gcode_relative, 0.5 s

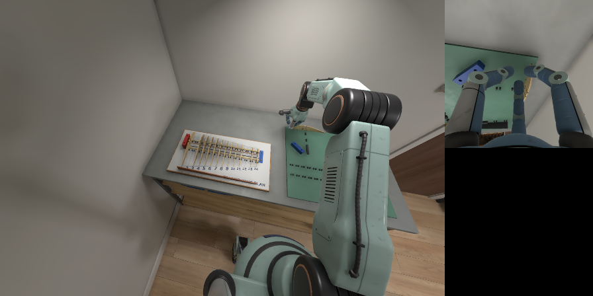R 683 -47 94, 15 -4 -99, 94 -30 16, 20, tips 0 -18 147, 16 9 146, -16 9 147. Base. Camera 37 224 737, 53 11 -84, 20 -98 0

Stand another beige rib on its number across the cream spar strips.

G91 G1 X49.6 Y-88.5 Z-13.4 A-0.9 B-3.0 C17.2 S20.4
